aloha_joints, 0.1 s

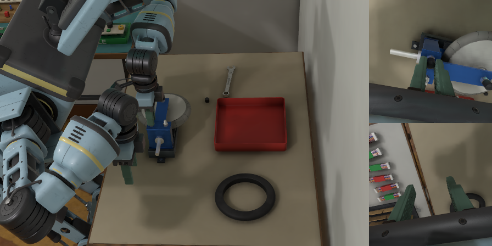R joints 140 75 -80 129 -67 109 -123, 357 -340 236, -1 0 -100, 0 100 0, 52. L joints 143 8 -100 113 -72 75 -79, 355 -33 136, 0 0 -100, 0 100 0, 14. Torso joints 341. Base. Camera 679 -1379 1322, -12 74 -66, 99 9 -9
[2.501, 0.135, -1.743, 1.978, -1.265, 1.317, -1.373, 0.12, 2.451, 1.317, -1.390, 2.244, -1.175, 1.902, -2.139, 0.48, 0.341, 0.000, 0.000, 0.000]

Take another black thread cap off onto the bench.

[2.517, 0.145, -1.719, 1.973, -1.239, 1.342, -1.385, 0.00, 2.452, 1.316, -1.389, 2.246, -1.173, 1.903, -2.137, 0.48, 0.341, 0.000, 0.000, 0.000]
